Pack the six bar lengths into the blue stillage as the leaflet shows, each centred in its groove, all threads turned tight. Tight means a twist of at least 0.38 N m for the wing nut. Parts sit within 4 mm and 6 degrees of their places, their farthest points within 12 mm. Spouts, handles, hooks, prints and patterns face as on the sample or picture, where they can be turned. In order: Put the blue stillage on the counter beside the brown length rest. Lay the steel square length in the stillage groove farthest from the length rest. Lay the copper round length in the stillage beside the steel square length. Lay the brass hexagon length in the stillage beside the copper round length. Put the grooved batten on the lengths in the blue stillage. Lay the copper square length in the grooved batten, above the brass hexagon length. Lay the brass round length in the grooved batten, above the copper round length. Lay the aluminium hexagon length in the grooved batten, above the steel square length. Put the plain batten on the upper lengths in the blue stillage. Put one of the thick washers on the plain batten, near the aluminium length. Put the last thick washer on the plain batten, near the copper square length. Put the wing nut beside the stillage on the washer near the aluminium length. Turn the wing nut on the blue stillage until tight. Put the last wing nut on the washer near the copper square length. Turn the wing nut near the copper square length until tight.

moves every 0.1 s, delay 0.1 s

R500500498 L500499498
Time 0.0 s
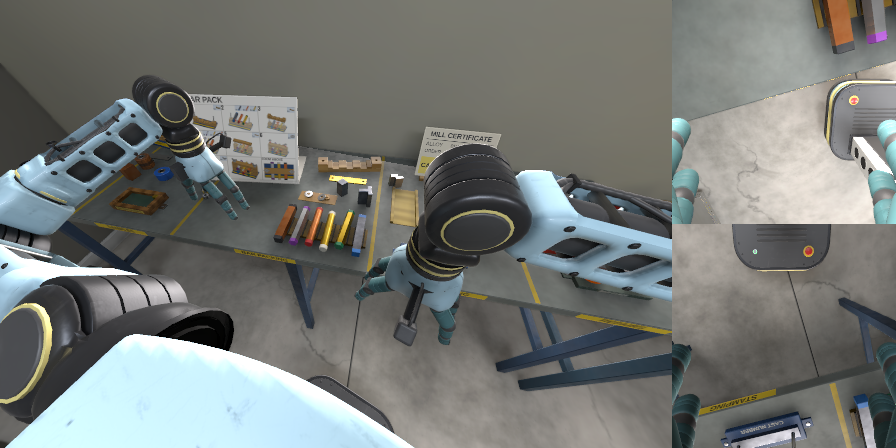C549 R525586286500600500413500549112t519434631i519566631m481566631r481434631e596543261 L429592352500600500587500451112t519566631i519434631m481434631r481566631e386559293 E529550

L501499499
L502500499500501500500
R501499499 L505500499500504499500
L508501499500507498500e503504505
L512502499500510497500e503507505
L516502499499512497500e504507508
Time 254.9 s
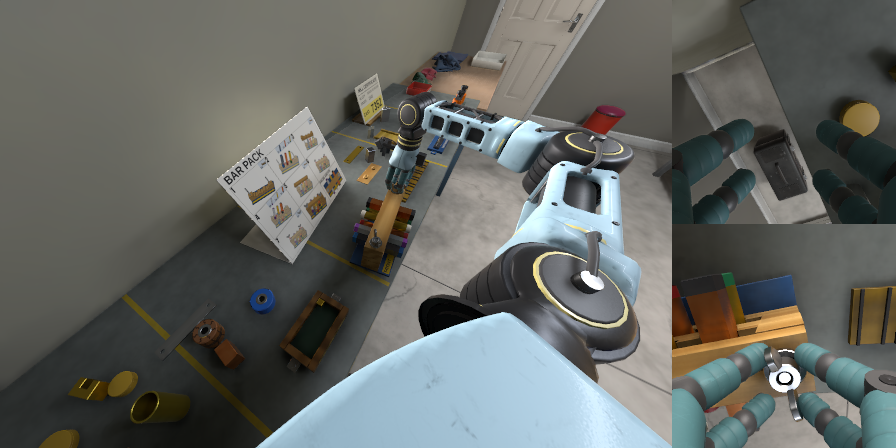C549 R547611388500600500559500581014t519485632i519514631m481516632r481486631e589551324 L344599234500600500582500558038t519527631i519474631m481473631r481527632e387550171 E465550

Rm500480491
Rt501514495m500479491
hold
hold
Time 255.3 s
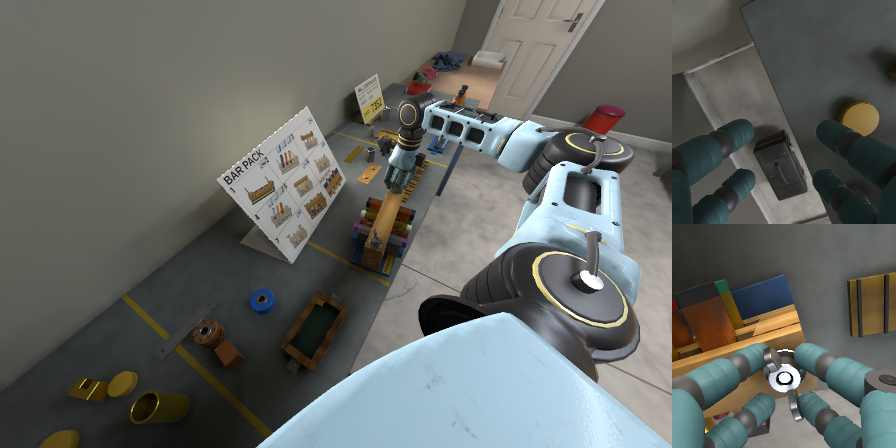C549 R547611387500600500566500575014t519484632i519514631m481517632r481486631e589551324 L344599233500600500582500558038t519527631i519474631m481473631r481527632e387550170 E465550

R501499499500485500500t500508495i500506500m500484491r500494500
R501499499500470500500t500507495
R501496499500465500500t500506496m500486492
R500491499500473501500t500504497m500489494
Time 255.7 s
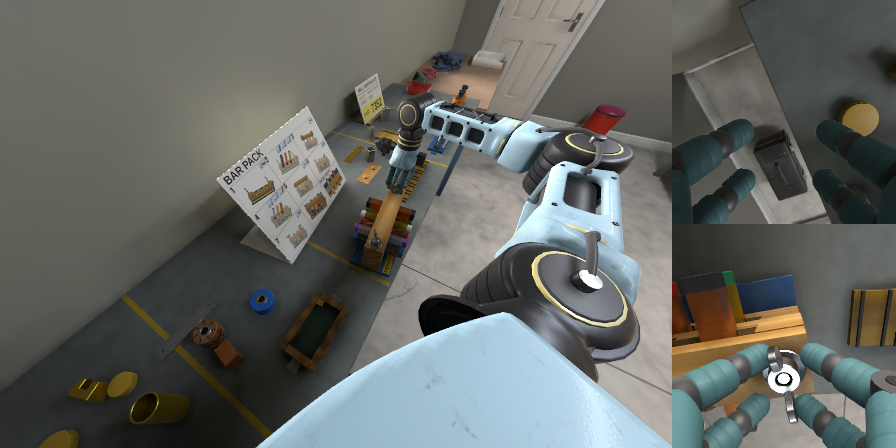C549 R547611387500600500550500587016t519487629i519519631m481512629r481482631e589551323 L344599233500600500582500558038t519527631i519474631m481473631r481527632e387550170 E465550

R500482498500484501500t500501499m500493496
R500476498t500499500m500497498
R500479498t500497501m500499499
Rt500493503m500508504
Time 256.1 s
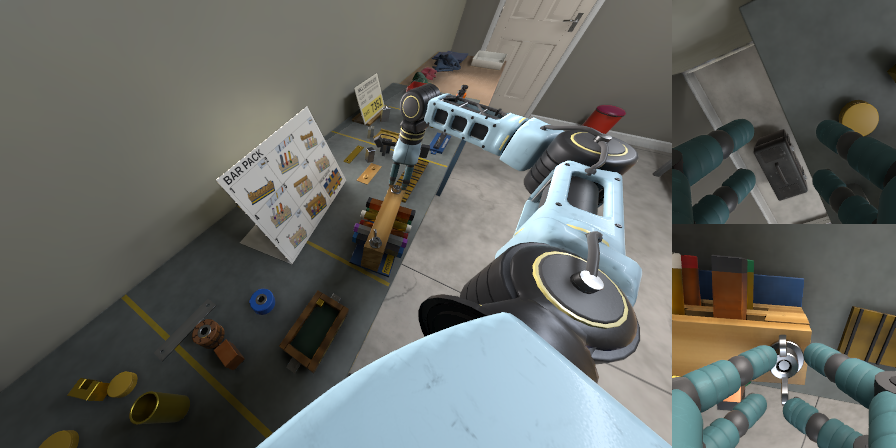C549 R547606387499600500532500595016t519488628i519520631m481507625r481480631e590551323 L344599233500600500582500558038t519527631i519474631m481473631r481527632e387550170 E465550

Rt500493503m500512505
Rm500511505
hold
Rm500504501
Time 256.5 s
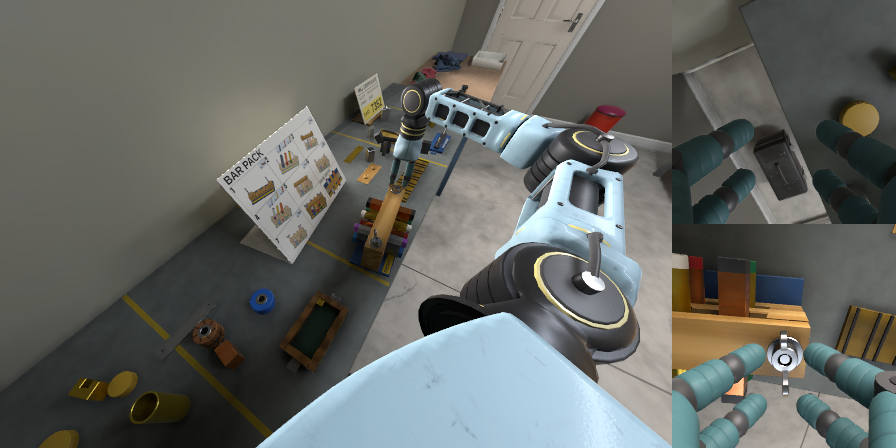C549 R547604387500600500532500595023t519481631i519520631m481517630r481480631e590551323 L344599233500600500582500558038t519527631i519474631m481473631r481527632e387550170 E465550

R501494499t500488500i500511500m500514500r500488500
R501484498t500481500i500518500m500519500r500482500
R500472492t500484500
R500462483m500510500
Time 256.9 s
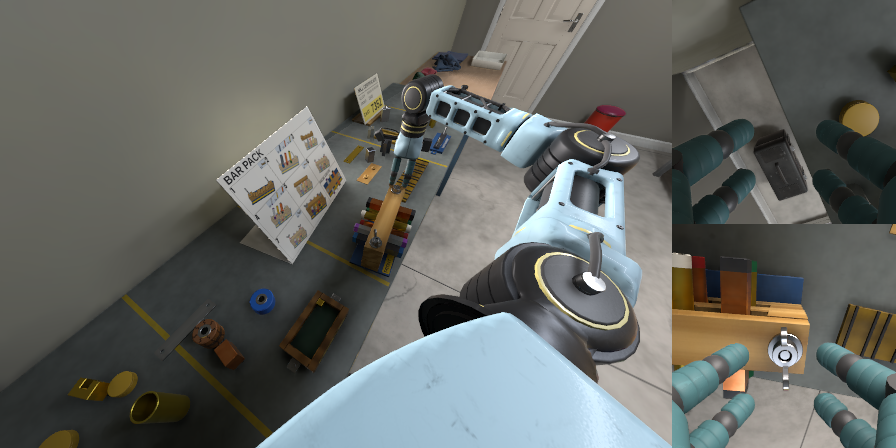C549 R547601387500600500532500595048t519467631i519531631m481531631r481469631e590550323 L344599233500600500582500558038t519527631i519474631m481473631r481527632e387550170 E465550

R500460470
R500464458r500498500
R500470450
R500475447
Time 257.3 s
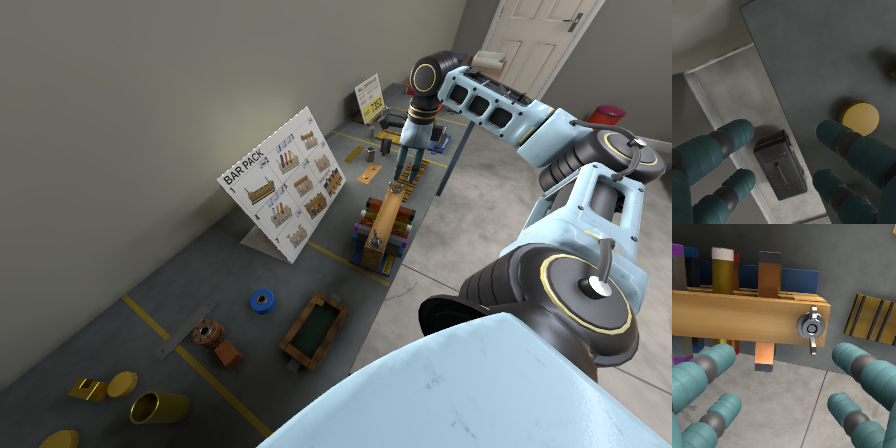C549 R547589377500600501532500595059t519462631i519538631m481538631r481463631e594549320 L344599233500600500582500558038t519527631i519474631m481473631r481527632e387550170 E465550

R500480452
R500484460
R500489472e507505491
R500494484
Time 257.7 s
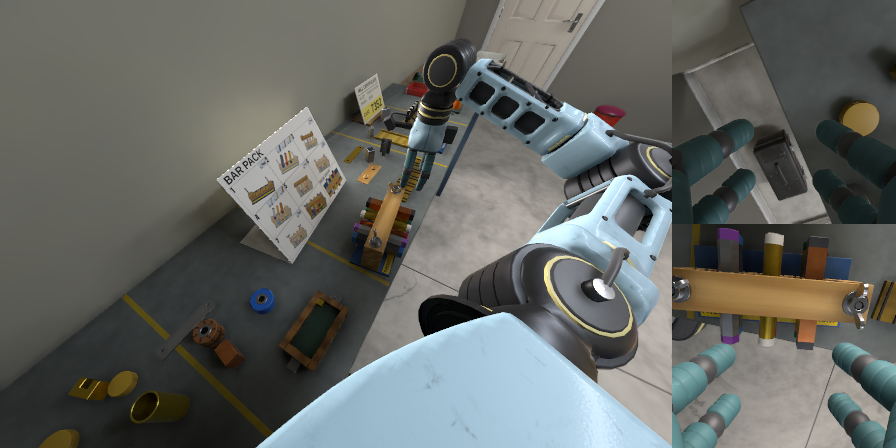C549 R546582363500600501532499595059t519462631i519538631m481538631r481462631e599550313 L344599234500600500582500558038t519527631i519474631m481473631r481527632e387550171 E465550

hold
hold
R501500499500500500500
hold
hold
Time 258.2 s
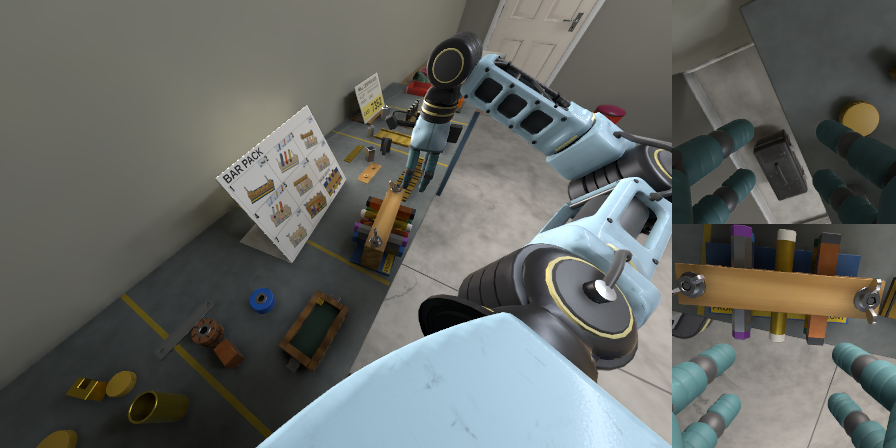C549 R546580360500600500532500595059t519462631i519538631m481538631r481462631e600550311 L344598234500600500582500558038t519527631i519474631m481473631r481527632e387550171 E465550

hold
hold
hold
hold
